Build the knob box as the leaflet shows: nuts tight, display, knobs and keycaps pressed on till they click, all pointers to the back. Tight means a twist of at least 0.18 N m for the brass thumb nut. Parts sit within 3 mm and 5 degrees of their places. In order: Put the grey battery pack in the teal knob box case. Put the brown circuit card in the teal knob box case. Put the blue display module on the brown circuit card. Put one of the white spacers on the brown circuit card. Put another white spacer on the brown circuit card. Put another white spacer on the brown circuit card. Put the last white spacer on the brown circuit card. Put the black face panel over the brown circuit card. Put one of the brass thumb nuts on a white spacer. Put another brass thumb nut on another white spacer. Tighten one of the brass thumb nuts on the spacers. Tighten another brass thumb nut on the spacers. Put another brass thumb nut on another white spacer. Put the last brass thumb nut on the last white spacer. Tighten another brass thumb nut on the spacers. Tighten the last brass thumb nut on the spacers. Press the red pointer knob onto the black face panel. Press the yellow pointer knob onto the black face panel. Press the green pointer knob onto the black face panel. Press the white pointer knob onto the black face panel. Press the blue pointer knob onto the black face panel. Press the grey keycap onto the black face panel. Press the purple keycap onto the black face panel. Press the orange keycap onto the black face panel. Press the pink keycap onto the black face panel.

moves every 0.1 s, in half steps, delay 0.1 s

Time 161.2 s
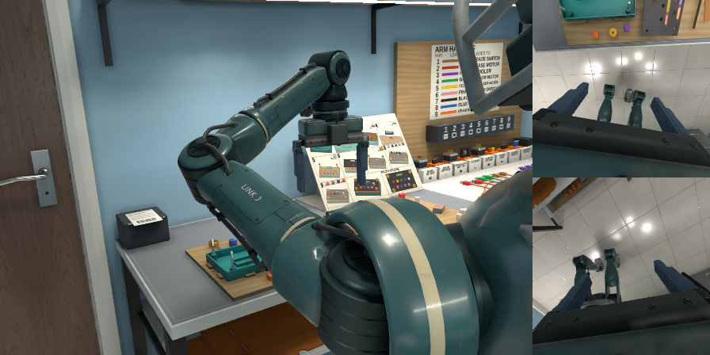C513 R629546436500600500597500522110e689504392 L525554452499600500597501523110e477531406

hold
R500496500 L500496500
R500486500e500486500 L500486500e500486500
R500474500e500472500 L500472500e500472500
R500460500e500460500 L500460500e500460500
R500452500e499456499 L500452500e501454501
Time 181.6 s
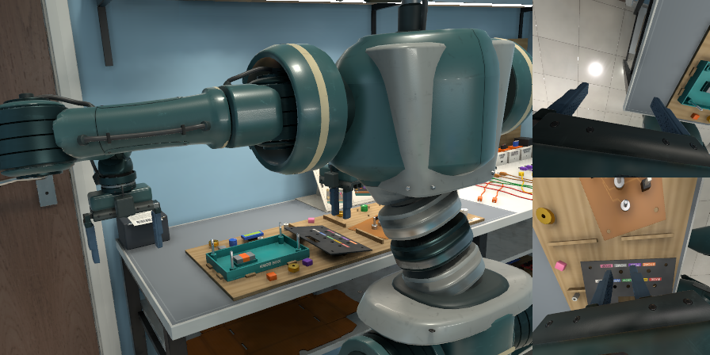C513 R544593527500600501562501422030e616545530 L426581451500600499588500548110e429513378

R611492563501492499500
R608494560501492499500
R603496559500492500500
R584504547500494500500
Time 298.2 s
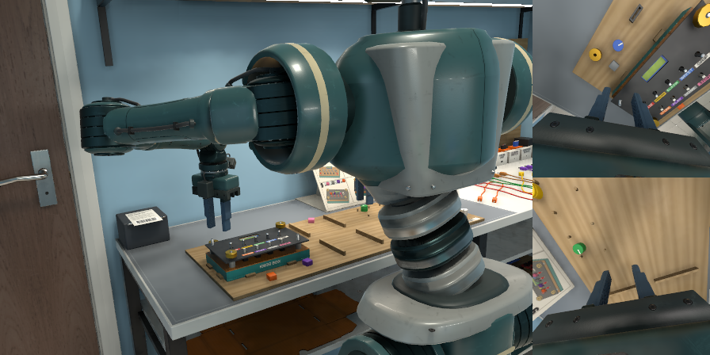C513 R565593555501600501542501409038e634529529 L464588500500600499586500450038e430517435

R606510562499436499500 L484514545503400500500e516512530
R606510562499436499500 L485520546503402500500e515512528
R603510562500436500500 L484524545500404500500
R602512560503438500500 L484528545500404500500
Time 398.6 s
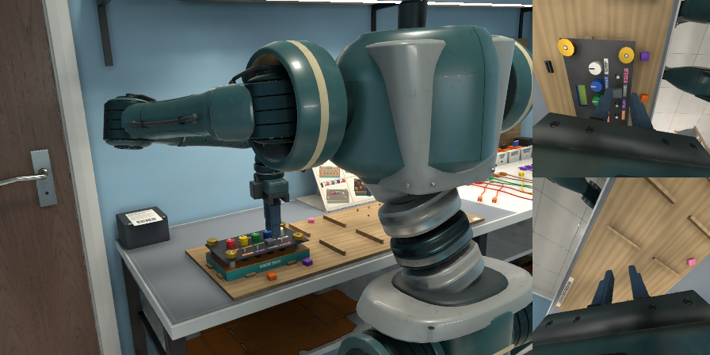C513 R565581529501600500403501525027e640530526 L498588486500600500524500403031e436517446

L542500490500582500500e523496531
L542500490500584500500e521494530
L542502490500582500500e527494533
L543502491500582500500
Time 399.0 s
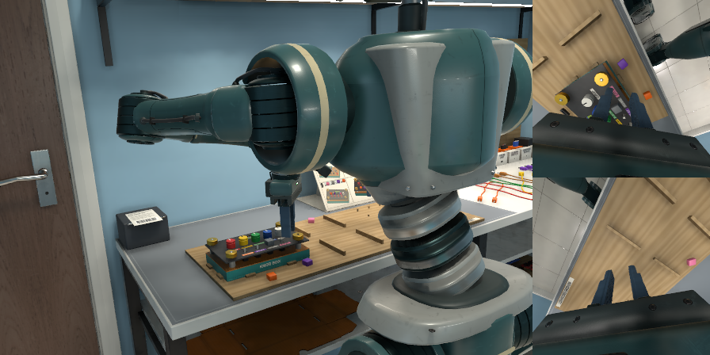C513 R565581529501600500403501525027e640530526 L506588484500600500466500406031e440516452

L541502491499580499500
L534502493499566499500
L524504495500548500500
L513522495500528500500
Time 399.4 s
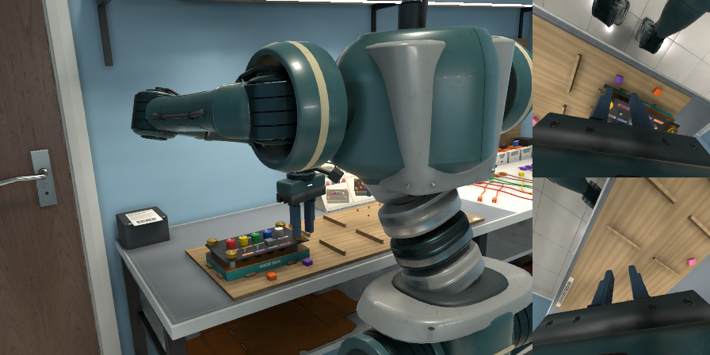C513 R565581529501600500403501525027e640530526 L514588482500600500424500435031e445515459

L504542498
L500552500
L500550500
L500532500
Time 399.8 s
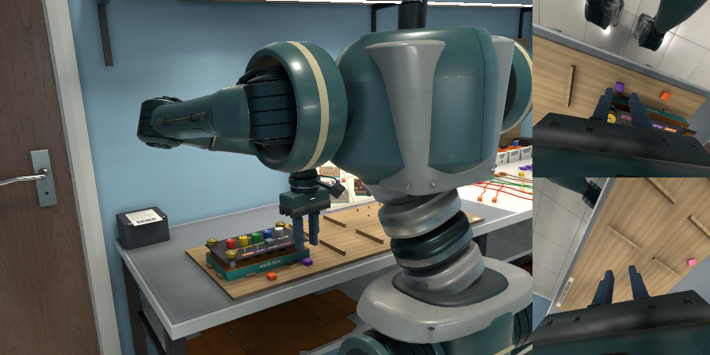C513 R565581529501600500403501525027e640530526 L515596482500600499419500442031e447519460

hold
hold
hold
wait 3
L499514504501498501500
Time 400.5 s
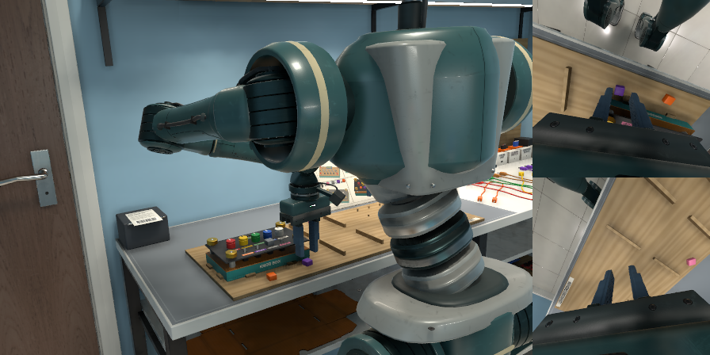C513 R565581529501600500403501525027e640530526 L515599482501600499419500442031e447521460

L499526507501496501500
L502530504
L500526503
L500518500
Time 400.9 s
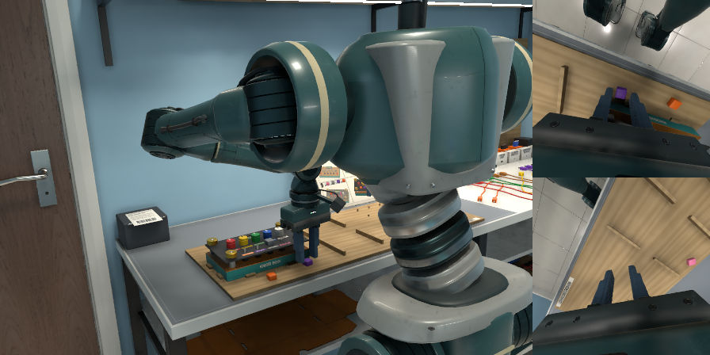C513 R565581529501600500403501525027e640530526 L516604483500600500420500440031e448524460

L500510500
hold
hold
hold
L500500500500500500470
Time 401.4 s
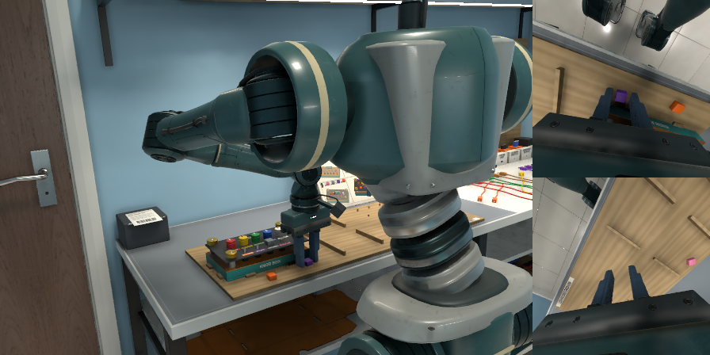C513 R565581529501600500403501525027e640530526 L515606483500600500420500440031e448526460

hold
hold
hold
hold
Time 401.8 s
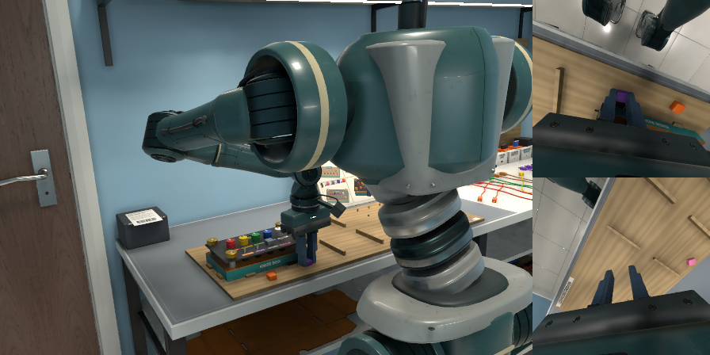C513 R565581529501600500403501525027e640530526 L515606483500600500420500440018e448526460

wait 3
L500486500e497486503
L500470500e494474503
L500456500
L500446500499498499500
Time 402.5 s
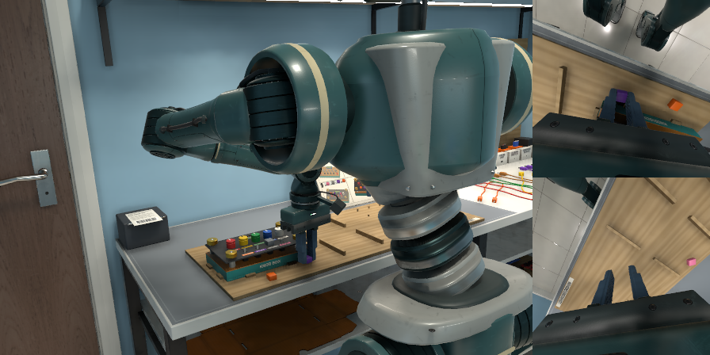C513 R565582529501600500403501525027e640530526 L515603483500600500420500440017e448523461

L492436500499488499500
L483430501500476500500
L466450502500452500500
L453476501500430500500
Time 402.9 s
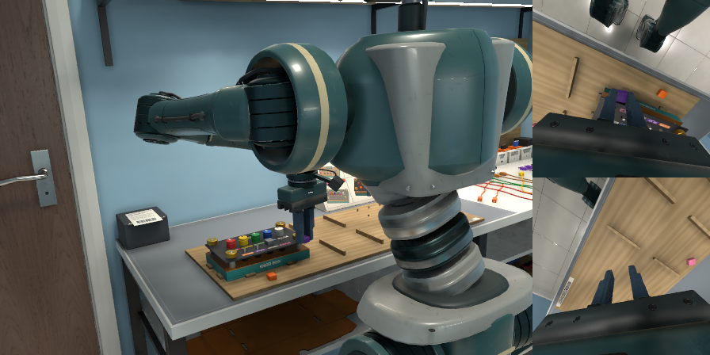C513 R565581529501600500403501525027e640530526 L514590483500600500425500433017e445516459

L442492501500416500500
L442494501500412500500
L442494501500414500500e467494453
Re501494501 L441494503500414500500
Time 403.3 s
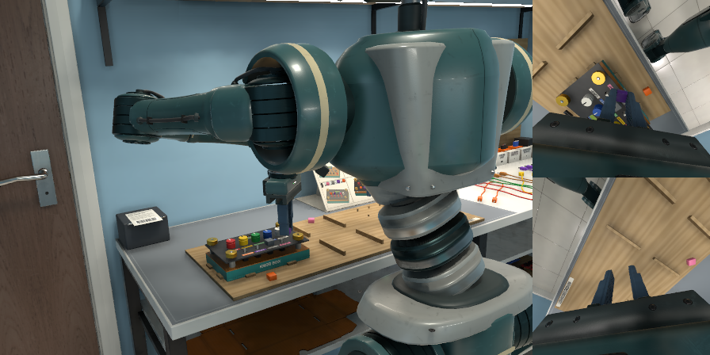C513 R565581529501600500403501525027e640530526 L503586483500600500472500404017e438515450

L441496503500414500500
L446498503499422501500
L462506500499442501500
L477510501500466500500
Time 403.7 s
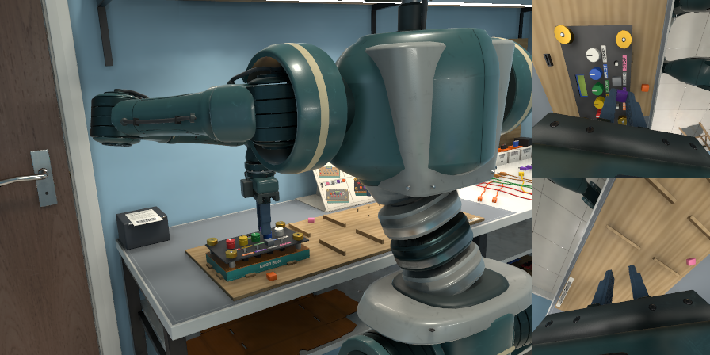C513 R565581529501600500403501525027e640529526 L491586483500600500532500405017e432514440

L489508501500484500500
hold
hold
hold
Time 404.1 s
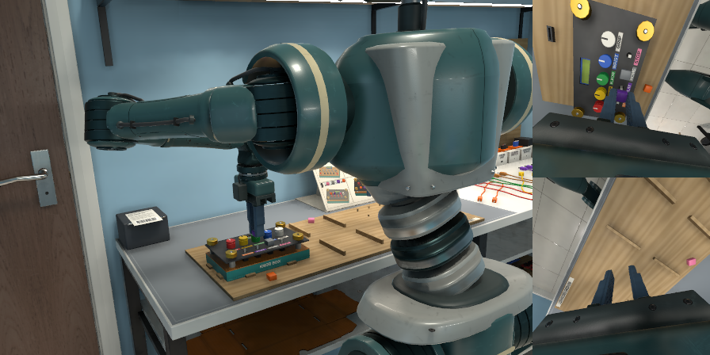C513 R565581529501600500403501525027e640529526 L487587483500600500547500412017e431515438

hold
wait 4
L499518499
L497534497501498499500
L497532497
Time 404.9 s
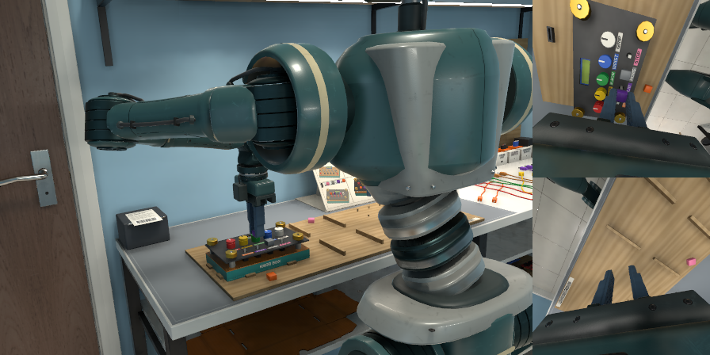C513 R565581529501600500403501525027e640529526 L487588483500600500547500412017e431516438

L499518499
L500510500
L500510500
L500512500
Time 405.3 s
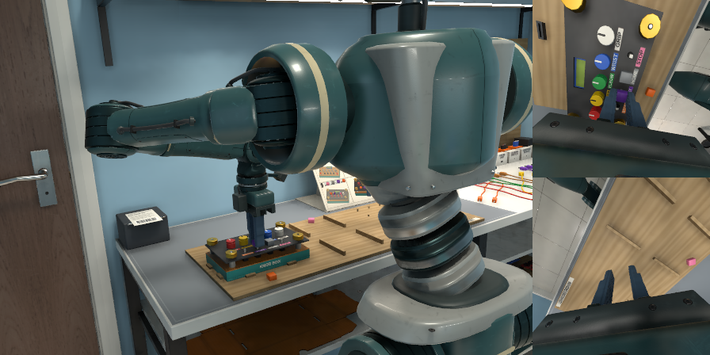C513 R565581529501600500403501525027e640529526 L487593483501600500548500412017e431519437

L500512500
L500512500
L500516500
L500516500
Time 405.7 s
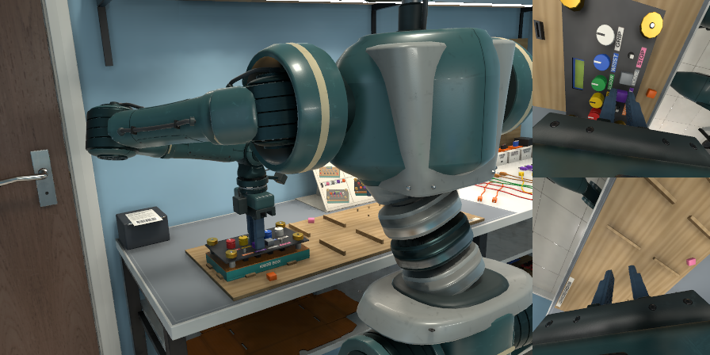C513 R565581529501600500403501525027e640529526 L487594483500600500548500412017e431519437

hold
L500510500
L500502500
L500500500
hold
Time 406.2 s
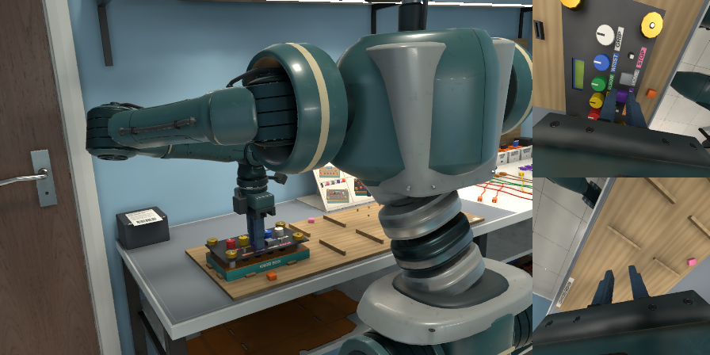C513 R565582529501600500403501525027e640530526 L487594483500600500548500412017e431519437

hold
hold
L500500500500500500515
L500500500500500500507
hold
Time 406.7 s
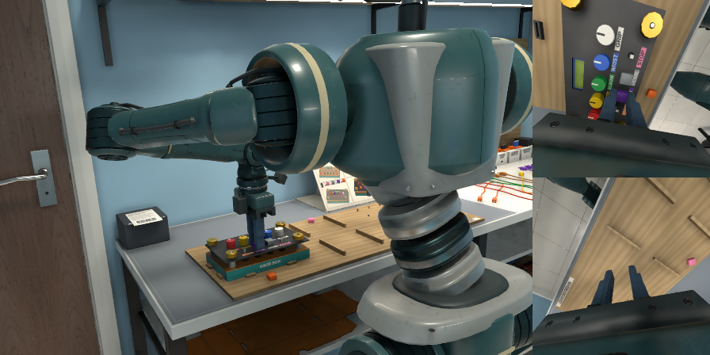C513 R565581529501600500403501525027e640529526 L487594483500600500548500412022e431519437

hold
L500498500
L500484500
L501470499500502500504
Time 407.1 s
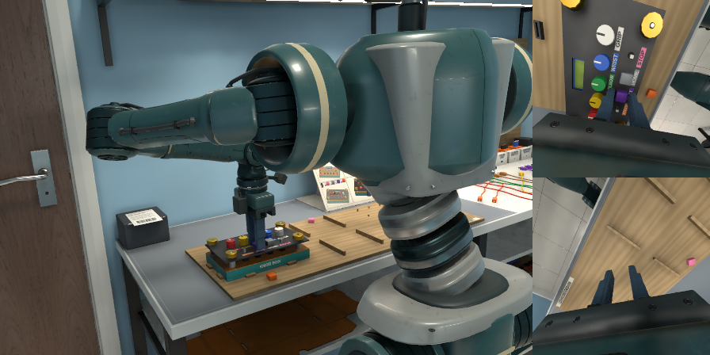C513 R565581529501600500403501525027e640529526 L487594483500600500548500412024e431519437

L505468488
L513480471500504500506
L526498445500506500500
L535516429500508500500
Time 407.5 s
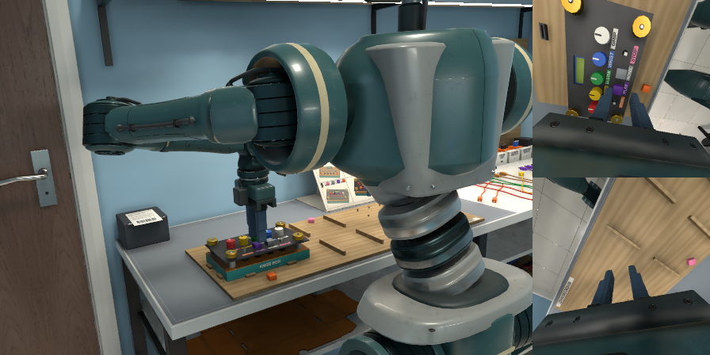C513 R565581529501600500403501525027e640529526 L488589480500600500546500411031e430517436

L530534438500508500500e500518494
L519548458500506500500
L509546478
L504534493
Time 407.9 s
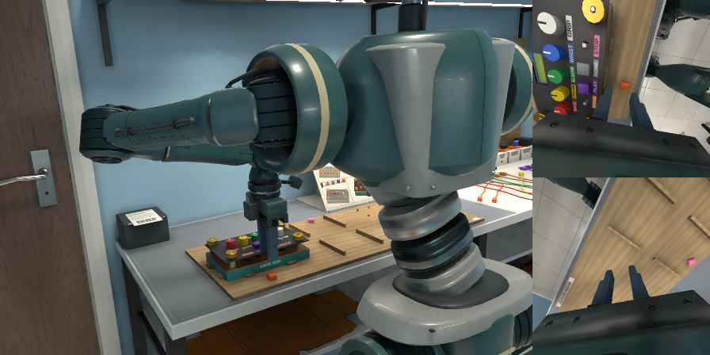C513 R565581529501600500403501525027e640530526 L494595468500600501542501409031e430521434

L500518500
L500508500
hold
L500500500
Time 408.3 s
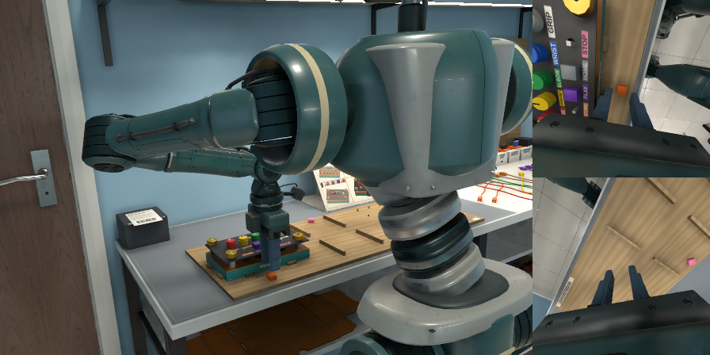C513 R565581529501600500403501525027e640530526 L495599468501600501542500409031e430524434

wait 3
L500512500497500500500
L500524500
L501530499
L501526499
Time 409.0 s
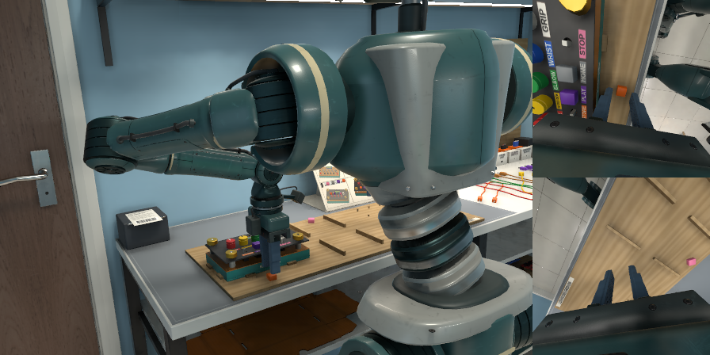C513 R565581529501600500403501525027e640530526 L495602468501600499542499409031e431525435

L500518500
hold
L500502500
L500500500500500500469
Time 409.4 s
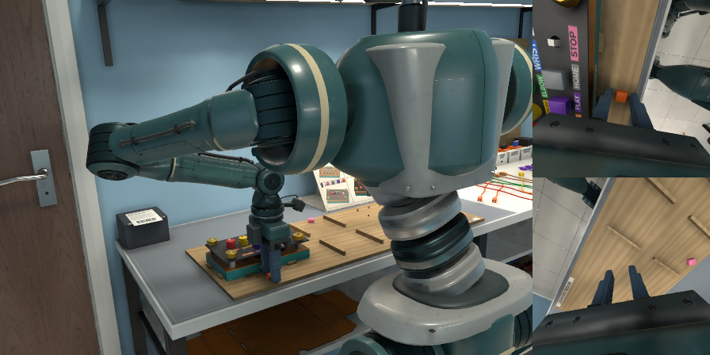C513 R565581529501600500403501525027e640530526 L495605467501600499542499409031e431527435

hold
hold
hold
hold
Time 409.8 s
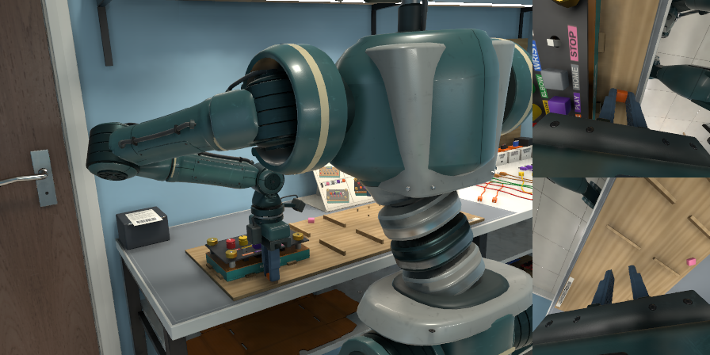C513 R565581529501600500403501525027e640530526 L495605467501600499542499409018e431527435

hold
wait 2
L500488500
L500472500
L499458501
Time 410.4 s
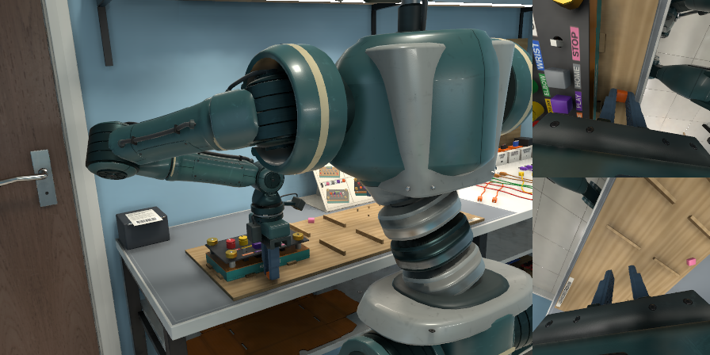C513 R565581529501600500403501525027e640530526 L495604468501600499542499409017e431527435

L493450505
L481438518500498500500
L467430530500494500500
L450444543499492501500e488458481
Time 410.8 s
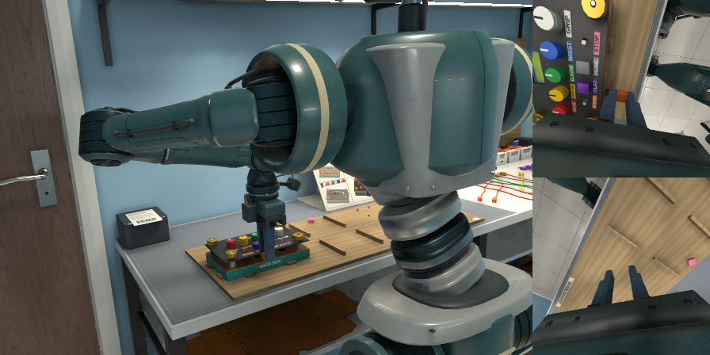C513 R565581529501600500403501525027e640530526 L492592470500600500542499409017e430521433

L440466551500492500500e494470483
L453488543e497482492
L470502527500498500500e497498494
L486504512e500502500
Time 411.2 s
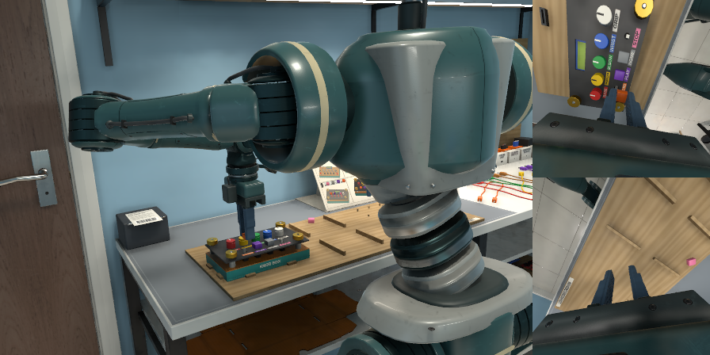C513 R565582529501600500403501525027e640529526 L482586479501600499546499411017e428514430

hold
hold
hold
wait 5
L497518500501498501500
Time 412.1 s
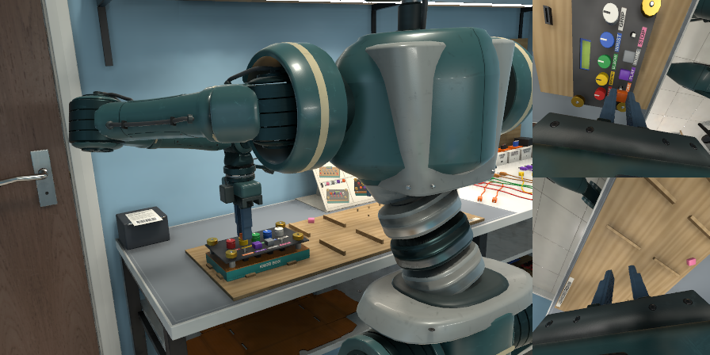C513 R565581529501600500403501525027e640529526 L481587480500600499547499412017e428514430

L496534499
L497532497
L499518499
L500510500
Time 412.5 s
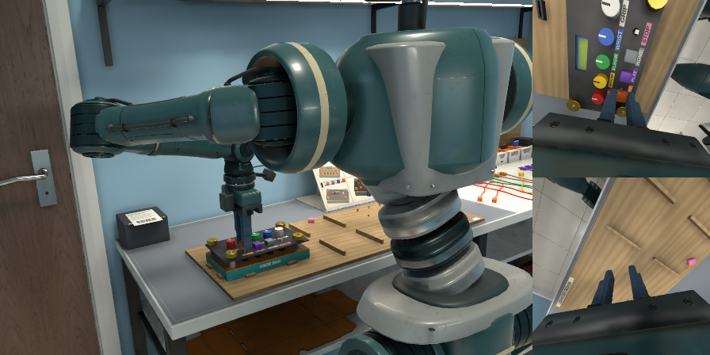C513 R565581529501600500403501525027e640529526 L480592479500600499547500412017e428517430

L500510500
L500512500
L500512500
L500512500
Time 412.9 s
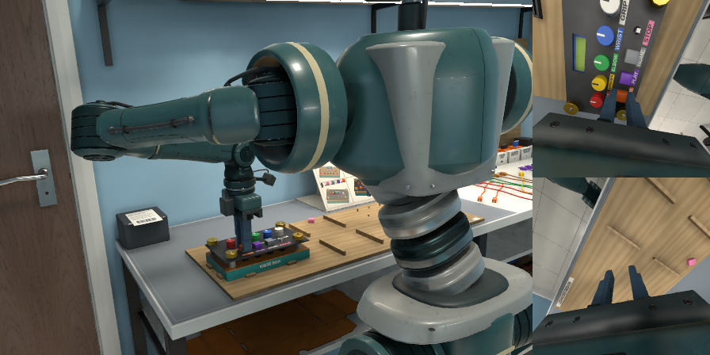C513 R565581529501600500403501525027e640529526 L480594479500600500547500412017e428518430

L500516500
L500516500
hold
L500510500
L500502500
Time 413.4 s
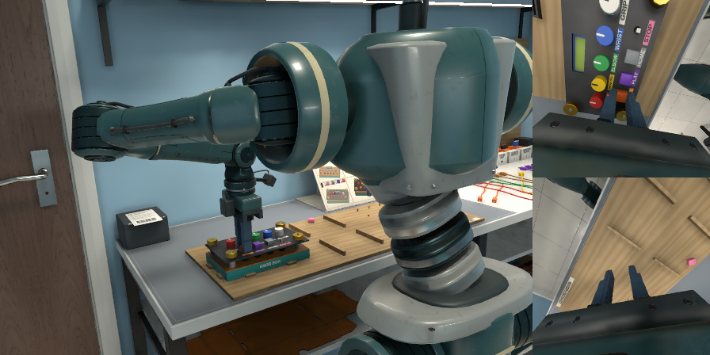C513 R565581529501600500403501525027e640529526 L480594479500600500547500412017e428518430

L500500500
hold
hold
hold
R484506512500480500500 L500500500500500500515
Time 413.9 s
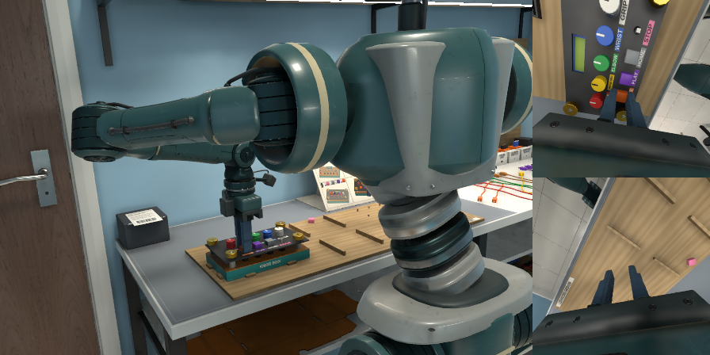C513 R565581529501600500403501525027e640529526 L480594479500600499547500412017e428518430

R464514524500458500500 L500498500500500500507
R442522540500432500500 L500484500
R427528550501414501503 L497470500
R422532553501404501500 L483468492
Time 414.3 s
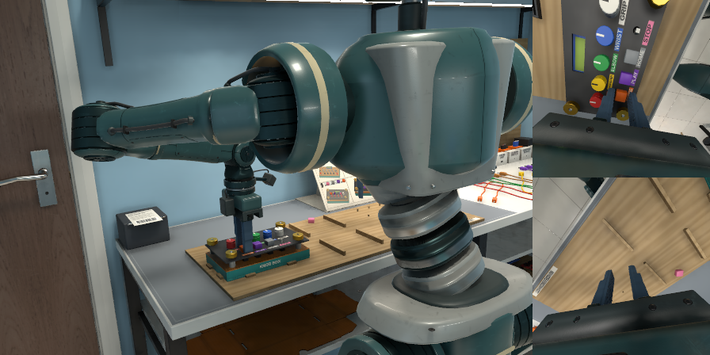C513 R558584534501600500400501497027e633531529 L480593479500600499547500412024e428518430

R418532555501402501500 L462472482
R416532554500400500500 L429476465
R418532555500402500500 L400480450e478476385
R422534553501404501500 L385482442
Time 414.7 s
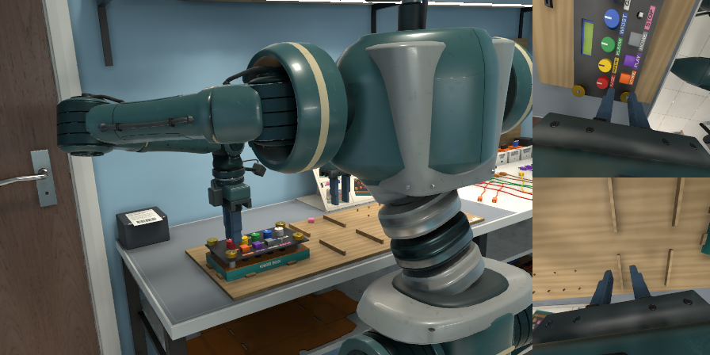C513 R541591545502600500426501433030e615534534 L472587476499600500547500412024e425514420

R429534549501412501500 L384484440
R448532536501438501500 L381484441
R470528521501466501500 L385484442500500500500
R489518509501486501500 L406486452
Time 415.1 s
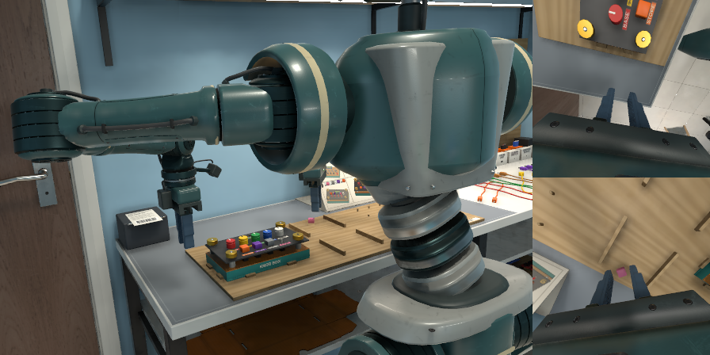C513 R527598554502600500476500403030e599535535 L448583463500600499547499412024e425512394

L432492465500500500500
L464496483
hold
hold
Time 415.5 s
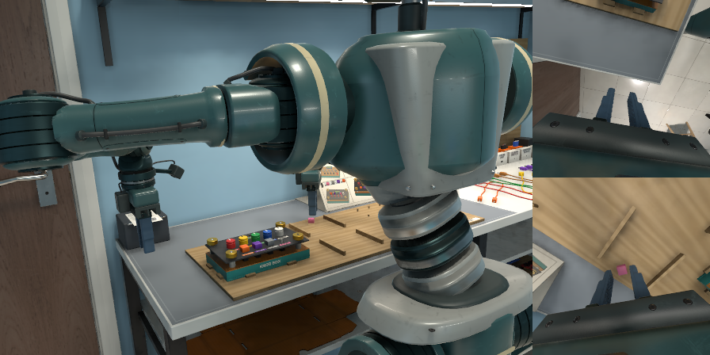C513 R526600555502600500483501402030e597536535 L433581455500600499547499412024e427512382

hold
hold
hold
hold
R493514502500496500500
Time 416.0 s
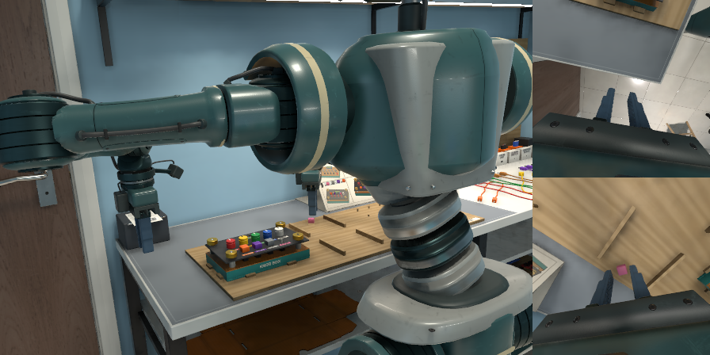C513 R526600555502600500482501402030e597536535 L433581455500600499547499412024e427512382

R487526502501492501500
R492530500
R496526499
R500518500
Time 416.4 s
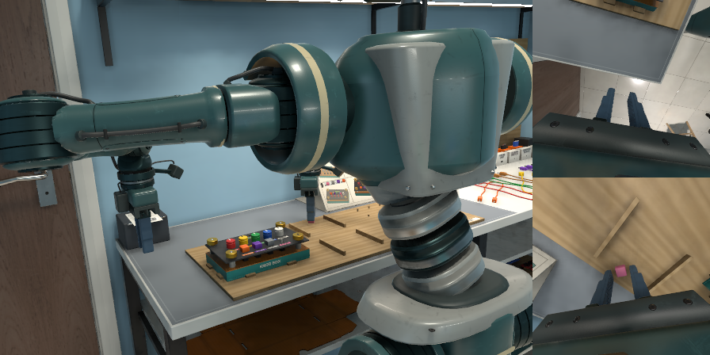C513 R524605555501600501486501401030e595537534 L433581455500600499547499412024e427512383

R499510501
hold
hold
R500500500499500501470
hold
